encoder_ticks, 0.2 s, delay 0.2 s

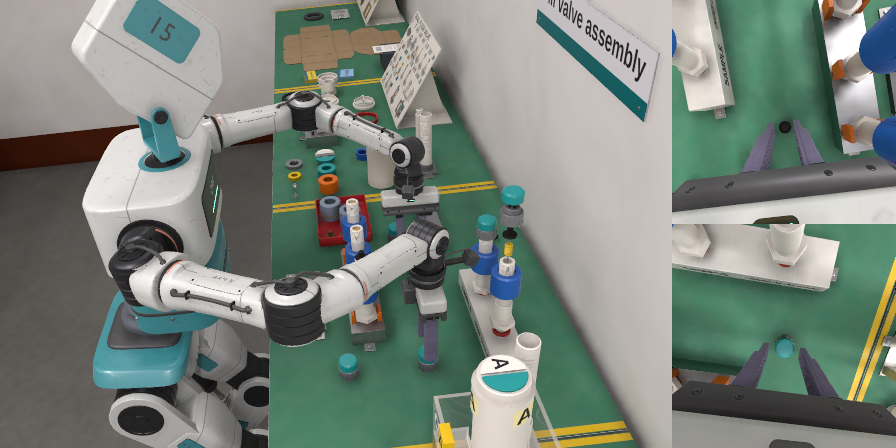R joints 97 36 -102 80 -83 82 -138, 544 -217 63, 0 0 -100, 1 -100 0, 56. L joints 90 23 -97 69 101 -75 -47, 563 85 46, 0 -21 -98, -100 2 0, 34. Torso joints 287. Base. Camera 383 -1107 994, 0 82 -57, 99 -6 -8
3148,2455,883,2956,1103,2985,482,56,3074,2305,947,2833,3202,1192,1517,34,287,0,0,2048

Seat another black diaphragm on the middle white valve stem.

3148,2455,883,2955,1103,2986,481,56,3067,2302,945,2830,3197,1195,1516,34,287,0,0,2048
